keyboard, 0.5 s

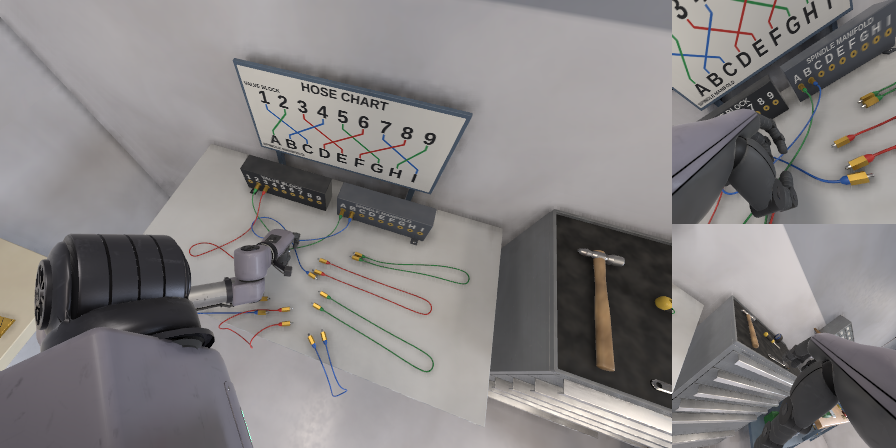R 364 601 -222, 50 86 9, 67 -44 59, 96, tips 15 -12 123, 26 105 124, 5 106 125, -16 106 122, -40 102 103. L -140 820 333, 10 100 1, -27 4 -96, 12, tips 15 -27 108, 23 -65 110, 5 -44 74, -11 -40 66, -27 -38 59. Base. Head 62 62. Camera 896, 0 88 47, 100 0 0

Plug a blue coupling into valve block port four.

L> d24 f22 s22 k2 e15 x1
